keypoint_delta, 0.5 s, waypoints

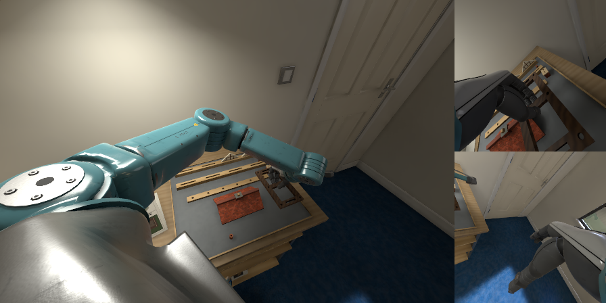R 407 310 59, 0 100 0, 68 0 73, 96, tips 15 -12 123, 21 106 124, 4 106 125. L 196 493 376, 1 100 0, 32 0 -95, 11, tips 15 -31 125, 21 -57 126, 4 -57 126. Base. Head 43 41. Camera 618, 0 66 75, 100 0 0

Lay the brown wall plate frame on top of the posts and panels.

R500500500 L358394562493500509501500488t500485496i500509497m500505498 B500500500 E499500
